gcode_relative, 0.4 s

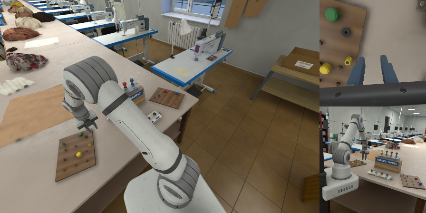R 547 295 98, 0 -1 -100, 30 -95 1, 28. Base. Camera -5 113 730, 61 -32 -73, -46 -89 0

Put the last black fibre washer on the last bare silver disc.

G91 G1 X20.1 Y59.0 Z-34.8
